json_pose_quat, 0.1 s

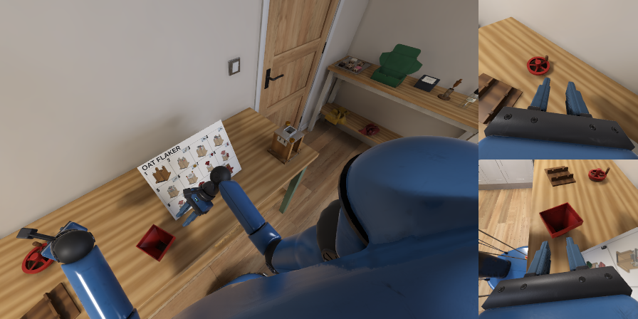R 429 21 151, -8 78 -62, 96 22 16, 33. L 533 387 215, 61 55 -57, 67 -74 -1, 33. Base. Camera 97 -37 832, 55 -30 -78, -48 -88 0
{"right": {"position": [0.429, 0.021, 0.151], "rotation": [0.293, -0.532, -0.725, -0.326], "gripper": 0.033}, "left": {"position": [0.533, 0.387, 0.215], "rotation": [0.167, -0.829, -0.316, -0.430], "gripper": 0.033}, "base": [0.000, 0.000, 0.000]}

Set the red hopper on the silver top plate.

{"right": {"position": [0.411, 0.057, 0.147], "rotation": [0.346, -0.464, -0.779, -0.242]}}
